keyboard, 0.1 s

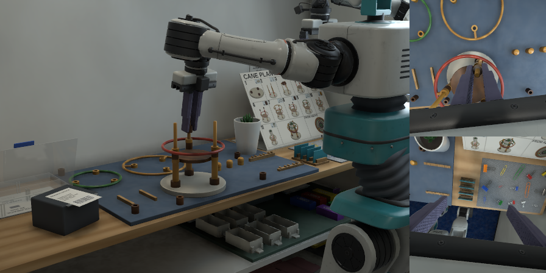R 378 248 1894, 0 100 0, 78 0 63, 128. L -43 377 1597, -11 99 12, 75 0 66, 19. Base. Camera 552, 0 25 97, 100 0 0

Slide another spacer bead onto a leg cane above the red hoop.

L> f5 x19
